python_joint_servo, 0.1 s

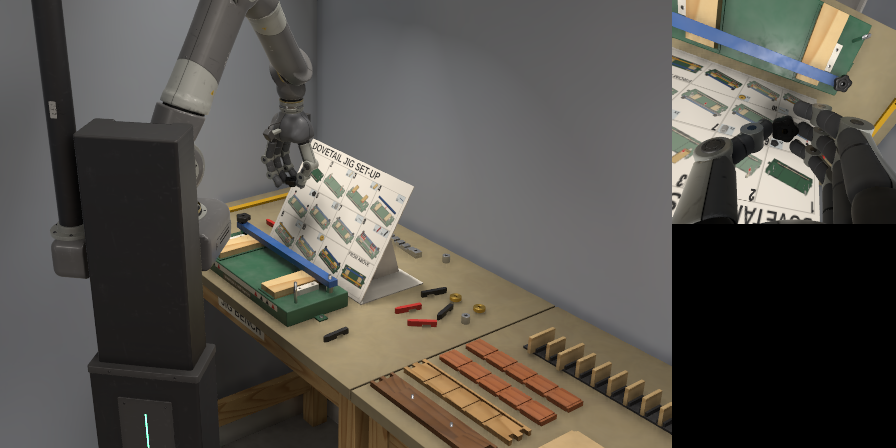R joints 39 24 24 114 -26 51 -83, 520 -156 217, 1 1 -100, 48 88 1, 31, tips 0 -27 176, 30 21 177, 0 27 178, -30 20 177. Torso joints 881. Base. Camera -1614 -621 1053, 90 15 -40, 17 -99 0
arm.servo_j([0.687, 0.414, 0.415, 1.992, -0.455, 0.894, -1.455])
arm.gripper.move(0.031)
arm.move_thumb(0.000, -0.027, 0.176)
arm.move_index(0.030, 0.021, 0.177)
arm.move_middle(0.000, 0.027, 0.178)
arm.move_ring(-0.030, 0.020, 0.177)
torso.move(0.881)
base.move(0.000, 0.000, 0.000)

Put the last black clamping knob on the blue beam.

arm.servo_j([0.789, 0.378, 0.423, 2.098, -0.433, 0.819, -1.600])
arm.gripper.move(0.016)
arm.move_thumb(0.000, -0.020, 0.174)
arm.move_index(0.030, 0.019, 0.177)
arm.move_middle(0.000, 0.019, 0.176)
